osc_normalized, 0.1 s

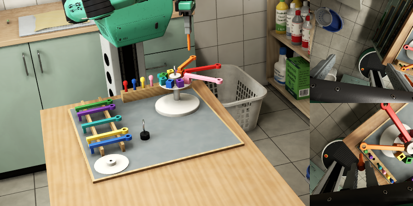R 424 81 1109, 4 -4 -100, 78 -62 6, 16. L 569 350 1237, 0 0 -100, 0 -100 0, 110. Base. Camera 2109 -819 1794, -81 35 -46, 44 89 -9

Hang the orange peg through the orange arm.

[0.000, 0.018, -0.029, -0.011, -0.009, 0.000, 1.00, -0.001, -0.004, 0.002, 0.000, 0.000, 0.000, -1.00, 0.000, 0.000, 0.000]
